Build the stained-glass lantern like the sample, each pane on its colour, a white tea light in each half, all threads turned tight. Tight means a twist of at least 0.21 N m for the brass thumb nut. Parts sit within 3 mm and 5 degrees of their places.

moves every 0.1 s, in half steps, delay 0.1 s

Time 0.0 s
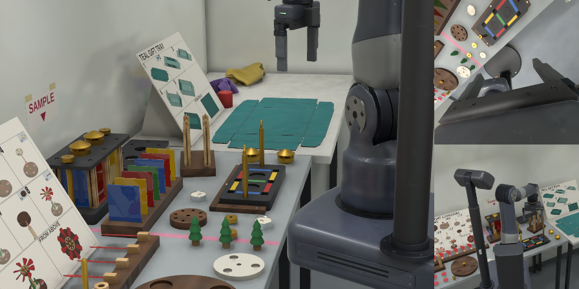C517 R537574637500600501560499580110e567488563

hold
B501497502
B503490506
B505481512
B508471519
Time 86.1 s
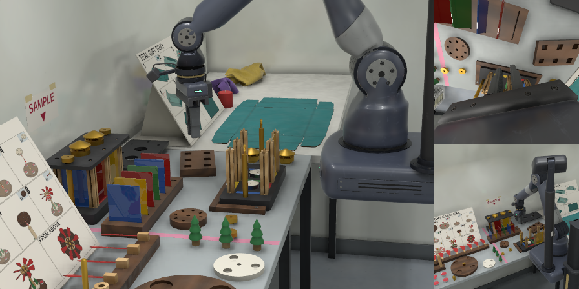C517 R476618655501600501477500597018e536501653

R415522485499558503500
R450514491499536503500
R479506495499516503500
R496502500
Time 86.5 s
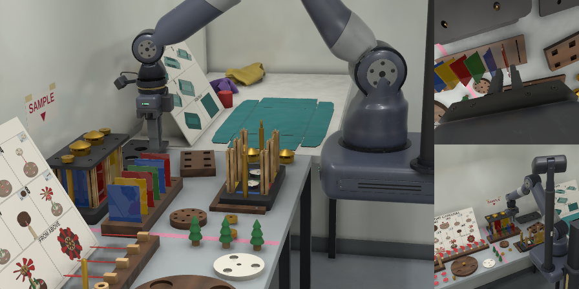C517 R457622652501600500519500598018e523511652

hold
R503498501500500500500
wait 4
R503498501
hold
hold
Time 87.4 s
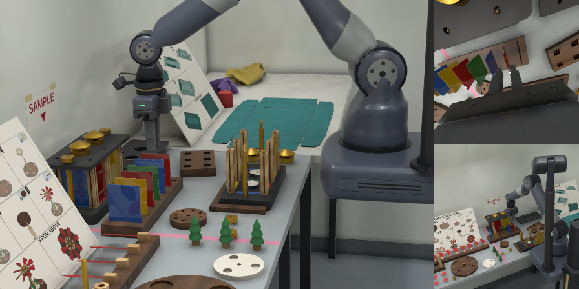C517 R456623651500600500521500598018e522511652

R504506500
R504514500
R503526501
R503532501
R503528501
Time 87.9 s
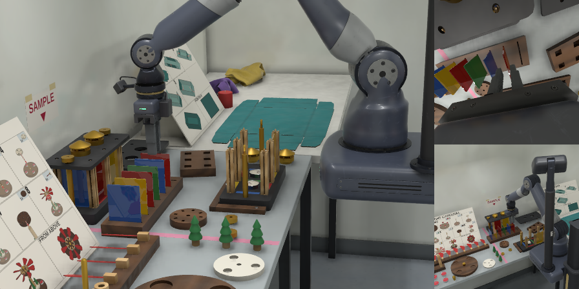C517 R456626651500600500521500598018e521512652

R503518501
R503510501
hold
hold
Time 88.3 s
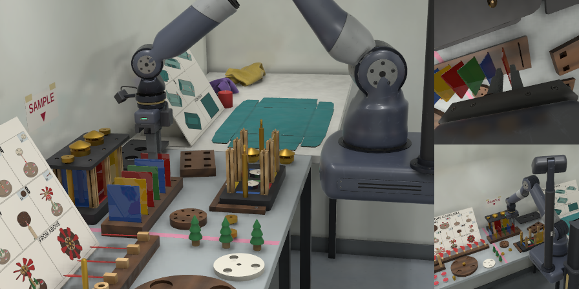C517 R456631652500600500521500598018e518515652

R502498499500500500482
hold
hold
hold
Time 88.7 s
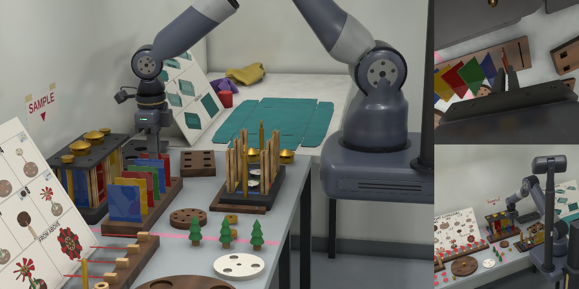C517 R456631651500600500521500598004e518515652

hold
hold
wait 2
R503482501
R503466501
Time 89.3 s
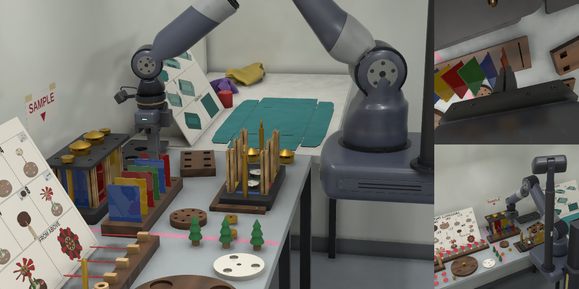C517 R456630651500600500521500598002e518515652

R503458503501498502500
R510456505501492502500
R532454511500474500500
R557450521500450500500
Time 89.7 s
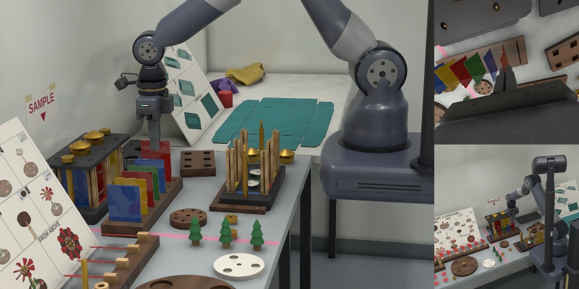C517 R458622652500600500516500599002e523511652

R584446530500428500500
R604442538500410500500
R614442540499400498500
R614446542499400498500
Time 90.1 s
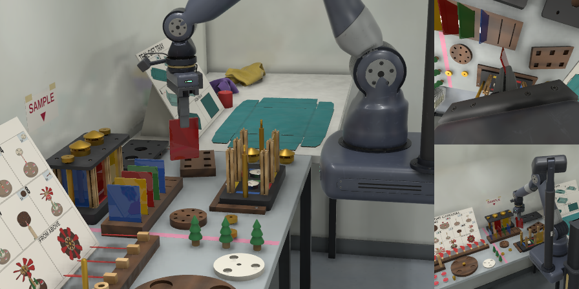C517 R477610659499600500460499592002e539499654

R612450541502400499500
R607454539502404499500
R587464531502422499500
R567476524500440500500
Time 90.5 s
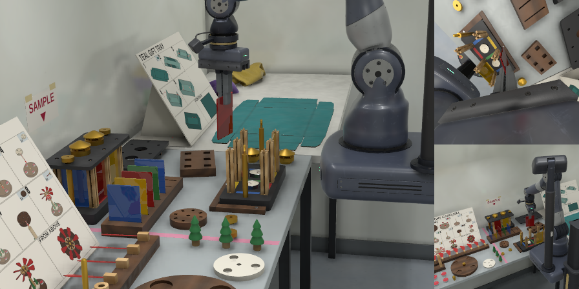C517 R500600667499600500409499542002e564490655

R537492514499466498500
R514500508
R501504504502498499500
hold
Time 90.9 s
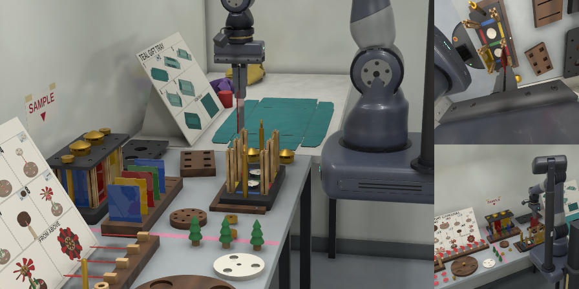C517 R507598669499600500403499522002e573489654

R500500500500500500500
R500498500
hold
R500502500
R500506500
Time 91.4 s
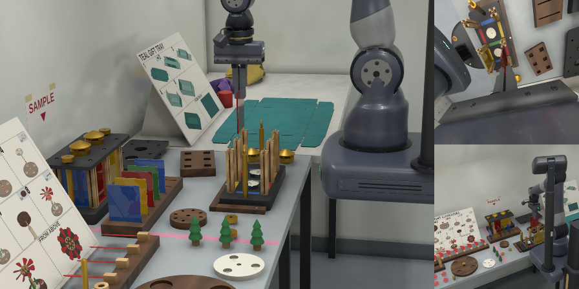C517 R507598669499600501402499522002e572489654

R500508500
R500508500
R500508500
R500508500
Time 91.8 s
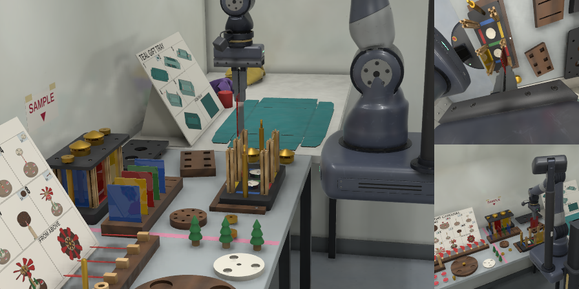C517 R506600669500600501403499522002e571489654

R501508502
R503508501
R503508501
R500508500
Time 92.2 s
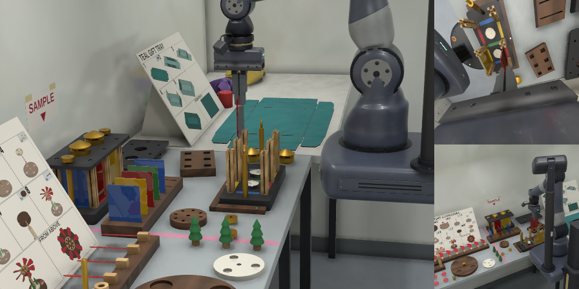C517 R506602669499600501402499522002e570489654

hold
hold
hold
R503510501
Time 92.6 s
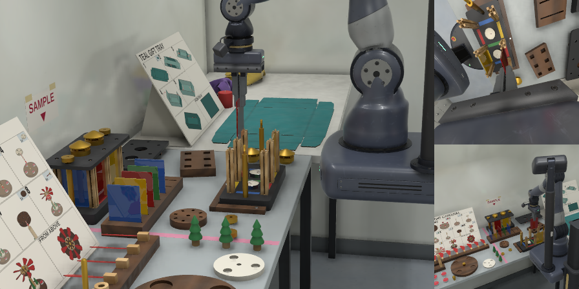C517 R506603669499600501403499522002e569489654

R503526501
R500546500
R500558500
R501564502
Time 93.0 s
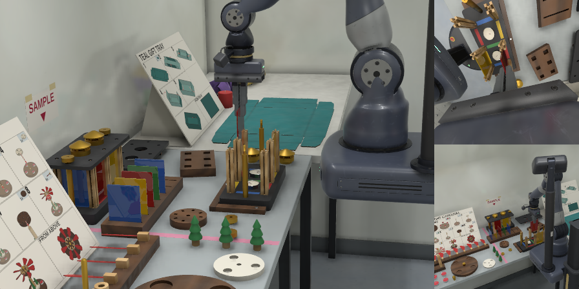C517 R506610669499600501403499522002e564490656

R501564502
R500552500
R500536500
R503524501
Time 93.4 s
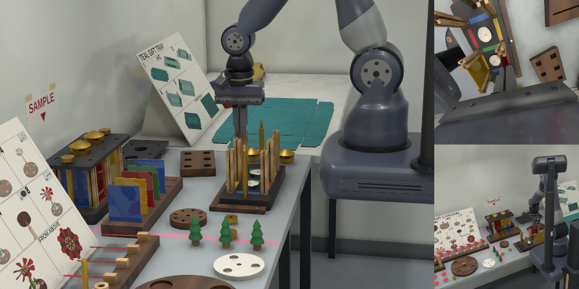C517 R506623669500600500402500522002e553493658

R503516501
hold
hold
hold
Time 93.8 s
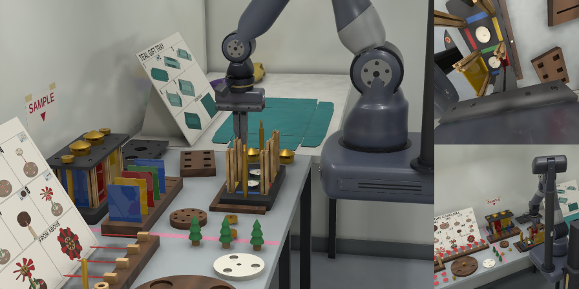C517 R506626669499600501402499522002e549495659

R500500500500500500511
hold
hold
hold
hold
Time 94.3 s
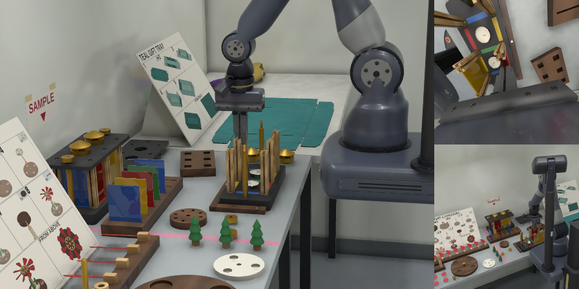C517 R506626669499600501402499522002e549495659

hold
hold
hold
hold
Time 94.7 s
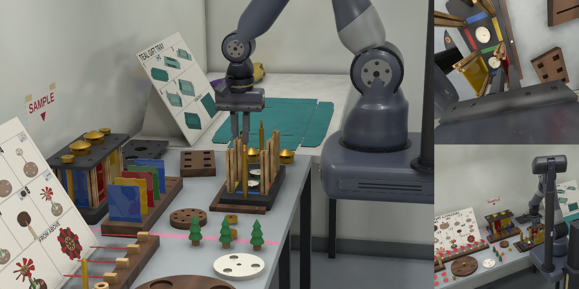C517 R506626669499600501402499522013e549495659

hold
hold
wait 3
R500484500
R500466500
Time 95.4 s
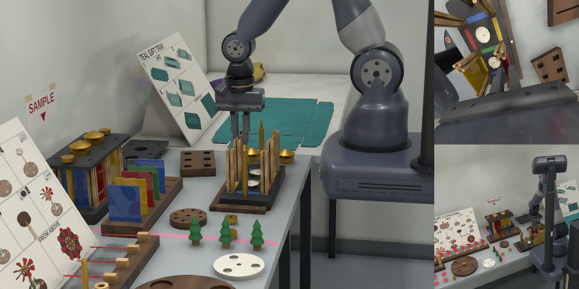C517 R506626669499600501402499522013e549495659

R500454500
R497450499500502500500
R481466490500516500500
R462488478500536500504
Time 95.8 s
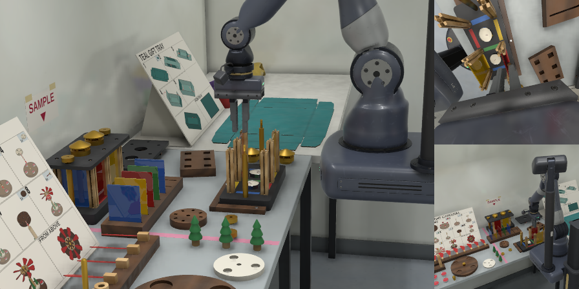C517 R506617669499600501403499523013e557492657

R432502462500564500500
R409508447499586498503
R393512438500598500500
R391514437500602500500
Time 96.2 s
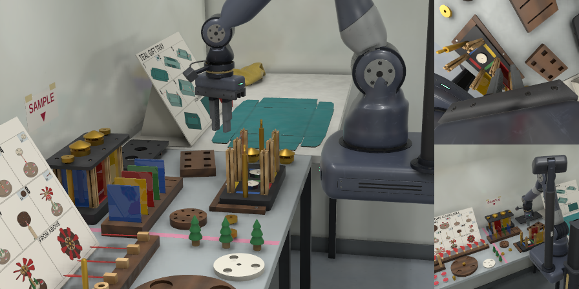C517 R492616661500600501422500562020e548495655

R390516435498604501500
R393518438499600503500
R407516445501588502500
R429514459500568500500
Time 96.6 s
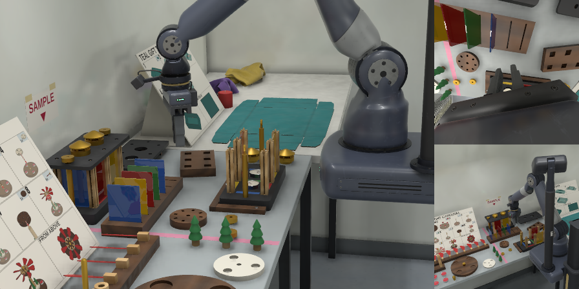C517 R468620647500600501486499599020e531505650

R457510476499544503500
R481506490499520503500
R495502498
hold
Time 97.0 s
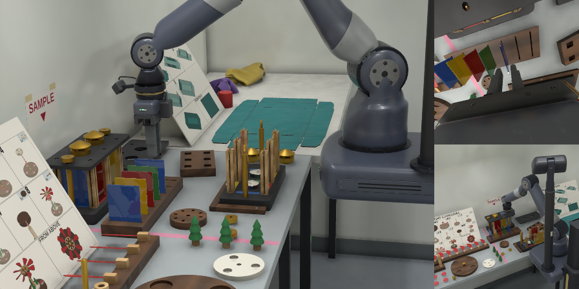C517 R457622641500600501521499598020e523511646

hold
hold
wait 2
R503498503
hold
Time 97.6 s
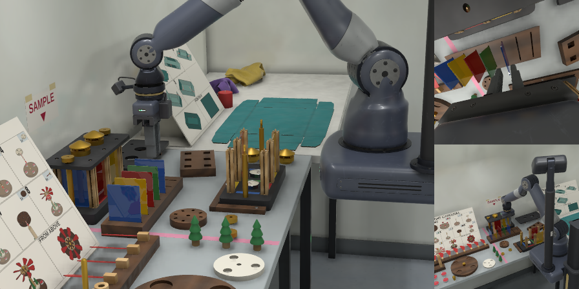C517 R457623641500600500521500598020e523511646

hold
R503498501500502500500
hold
hold
R503506501
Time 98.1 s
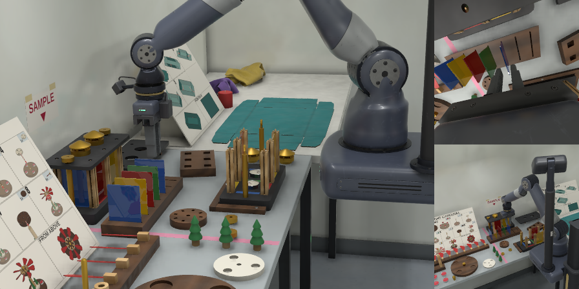C517 R457623641500600500522500598020e523511647

R503514501
R502526499
R502530499
R503528501
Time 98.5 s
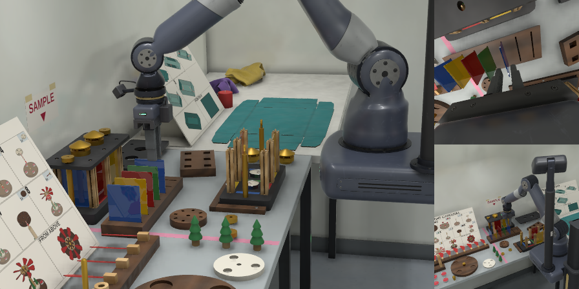C517 R457626641500600500522500598020e521512646

R503520501
hold
hold
R503498501500500500480
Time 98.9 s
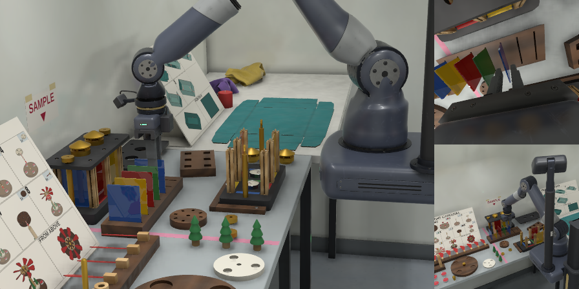C517 R457631641500600500522500598020e519514646

hold
hold
hold
hold
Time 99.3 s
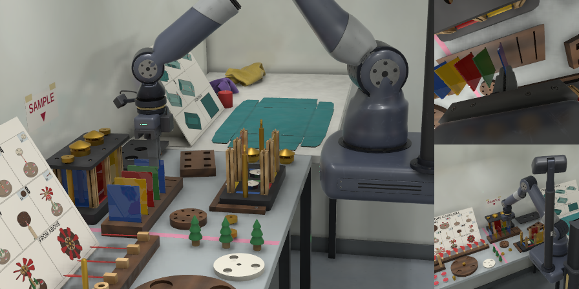C517 R457631641500600500522500598003e519514646

hold
R501484502
R501464502
R506430504
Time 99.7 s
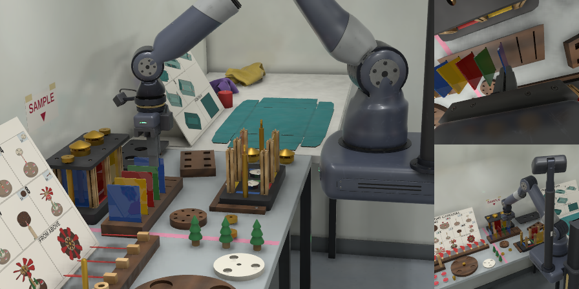C517 R457629641500600500522500598002e520514646

R514404508
R535394519
R556400530
R578416543
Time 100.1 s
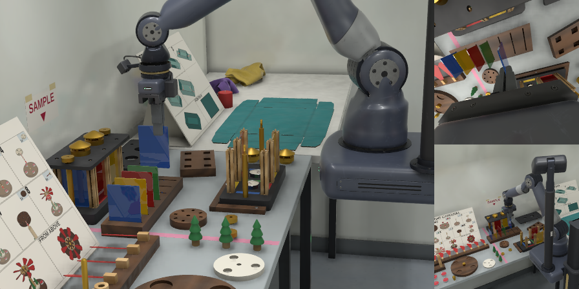C517 R462609643500600500522500598002e530505648

R594434552
R605456558
R613470562
R614484564500500500500
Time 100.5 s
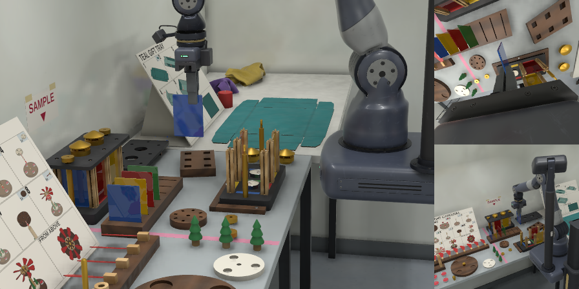C517 R483596655500600500522500598002e552493652

R617494565
R617504565
R609510562
R597514553
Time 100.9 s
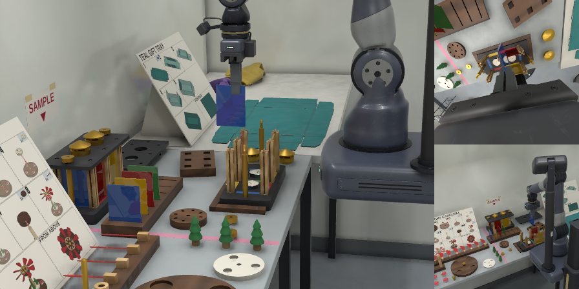C517 R508595668499600500522500598002e573489653

R575514540
R546512525
R520508514
hold
